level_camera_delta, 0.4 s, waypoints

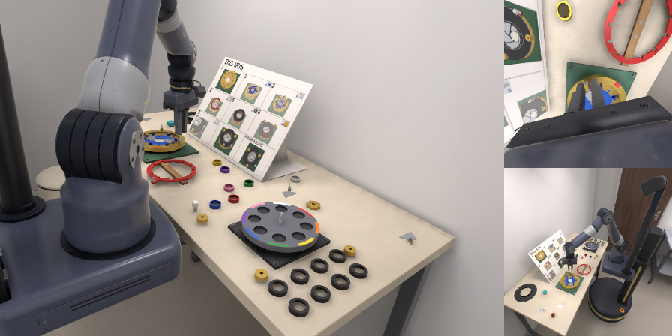R -179 386 1039, 0 100 0, -44 0 -90, 14. Base. Camera 468, 4 43 90, 100 -9 0

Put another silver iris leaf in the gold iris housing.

R635495415500531500503 B500500500
